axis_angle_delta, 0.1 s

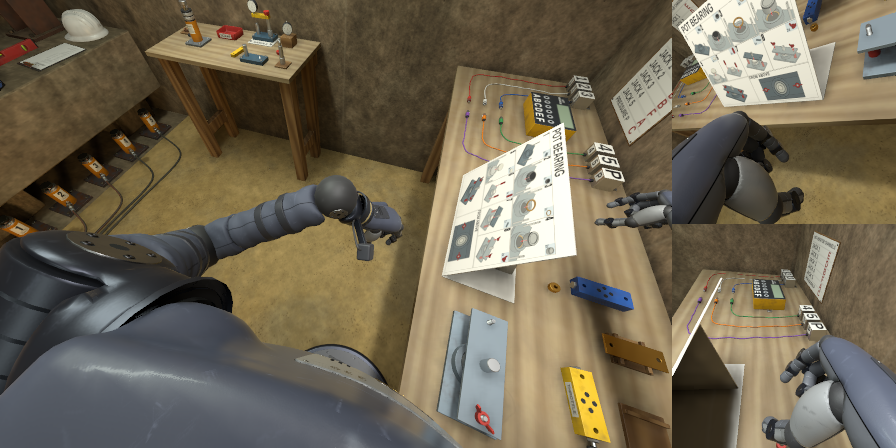R 661 -371 229, 28 43 -86, 93 -34 13, 26, tips 15 18 125, 15 75 126, 6 44 74, -10 40 66, -22 39 59. L 411 60 151, 0 0 -100, -68 73 0, 18, tips 15 -23 124, 15 -70 125, 6 -44 75, -10 -41 66, -22 -39 60. Base. Camera 112 30 678, 48 24 -84, 44 -90 0

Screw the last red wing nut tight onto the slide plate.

right position: 1.5 -2.4 -4.6; rotation: -0.50 0.66 -0.57 6.2; gripper: 2.7; thumb: 0.0 0.0 0.0; index: 0.0 0.0 0.0; middle: 0.0 0.0 0.0; ring: 0.0 0.0 0.0; little: 0.1 0.0 0.1
left position: 0.0 0.0 0.0; gripper: 1.9; thumb: 0.0 0.1 0.0; index: 0.0 0.0 0.0; middle: -0.1 0.0 -0.1; ring: 0.0 0.0 0.0; little: 0.0 0.0 0.0
base: 0.0 0.0 0.0
